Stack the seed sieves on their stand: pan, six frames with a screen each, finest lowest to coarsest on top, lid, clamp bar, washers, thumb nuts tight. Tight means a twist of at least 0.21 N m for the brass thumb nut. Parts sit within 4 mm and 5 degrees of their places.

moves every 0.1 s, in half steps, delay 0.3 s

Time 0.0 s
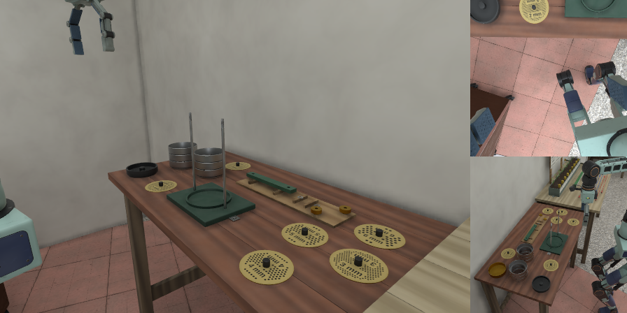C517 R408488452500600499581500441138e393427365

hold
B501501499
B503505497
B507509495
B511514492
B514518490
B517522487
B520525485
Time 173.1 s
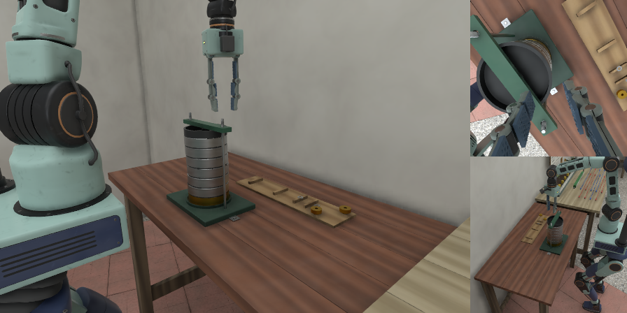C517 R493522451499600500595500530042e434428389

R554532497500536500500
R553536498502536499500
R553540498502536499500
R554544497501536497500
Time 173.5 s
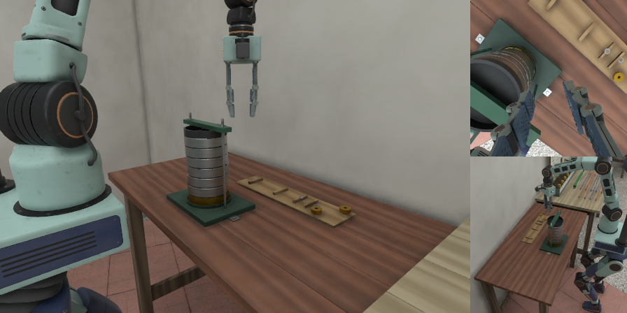C517 R506527451499600499600501502042e438432398

R554552497499536498500
R554554499500536500500
R556558498502536499500
R554560497501536497500
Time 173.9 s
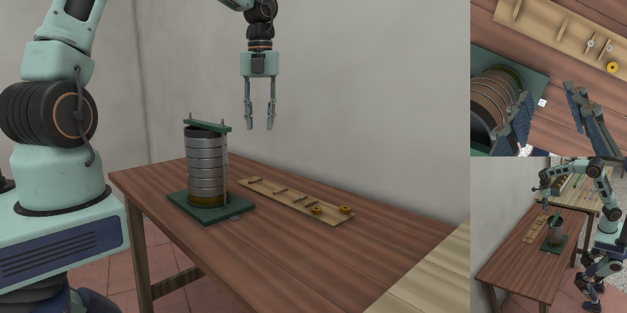C517 R517536450500600500597500475042e444437408

R554560497501536497500e537544541
R553560498502536499500
R553562498502536499500
R553562498502534499500
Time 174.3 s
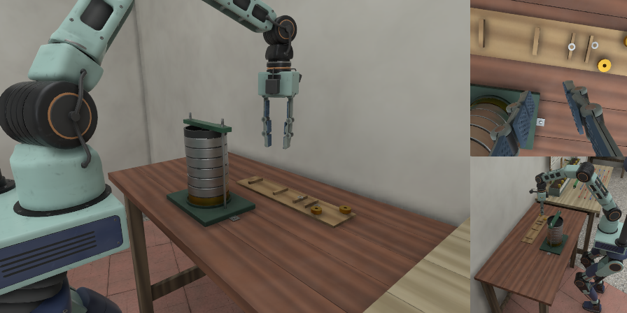C517 R530549450500600499586500449042e454445417

R548568498500532500500
R537574498499524498500
R523566500501514497500
R510546501502506499500
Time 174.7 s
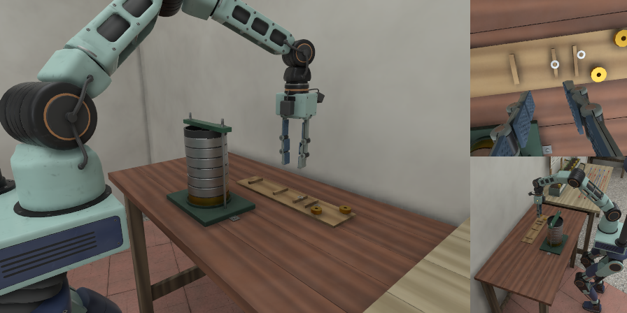C517 R541563450499600500569500427042e464456425

R503524501502502499500
hold
hold
hold
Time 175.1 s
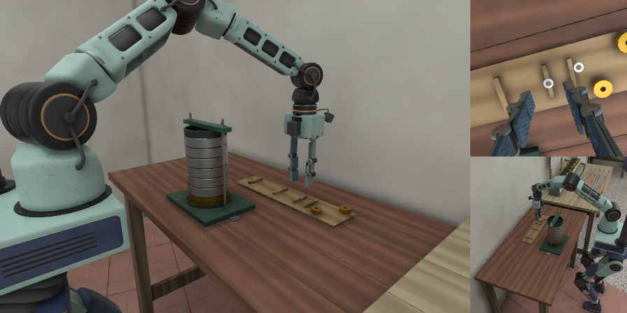C517 R546576449499600500561500421042e471465428

hold
R500508500500500500484
R500518500
R500526500
R500526500e502514511
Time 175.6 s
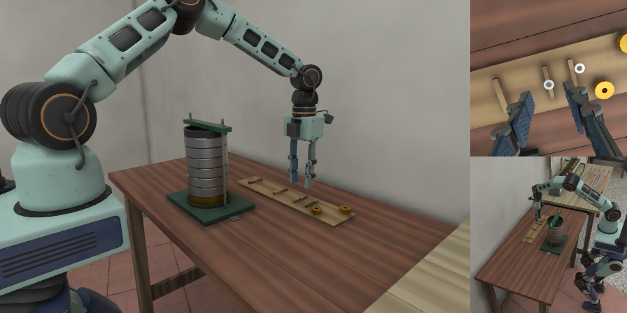C517 R546576450500600500561500421042e471465428

R500528500
R501532502
R501528502
R500522500
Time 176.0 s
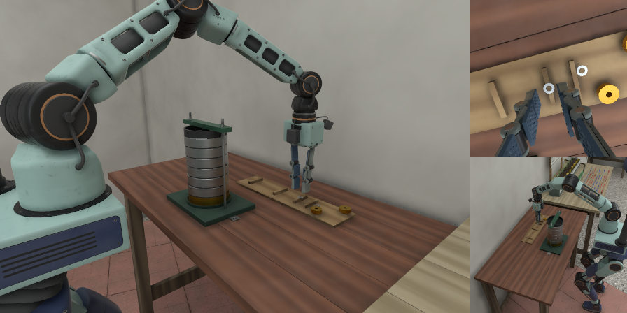C517 R546581449500600500561500421026e472468430

hold
R500504500
hold
hold
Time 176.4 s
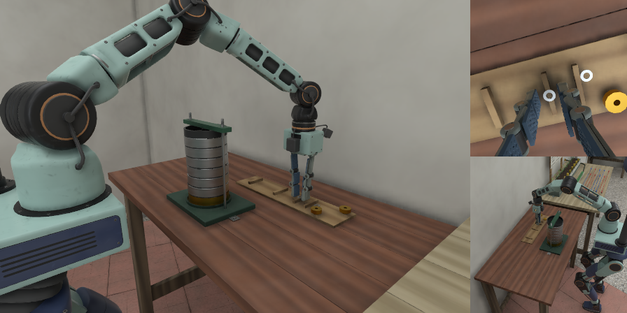C517 R546587450500600500561500421026e473471431

R500500500500500500474
hold
hold
hold
hold
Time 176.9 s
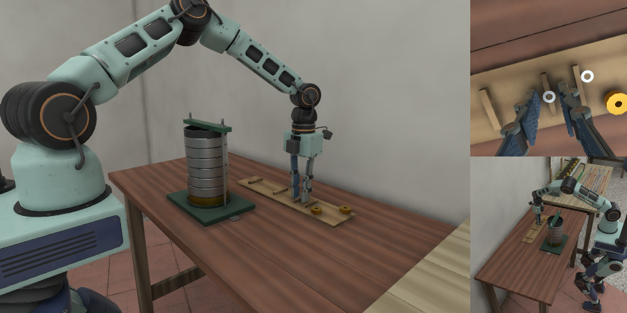C517 R546588450500600500561500421024e473471431

hold
R500498500
R500488500
R500474500
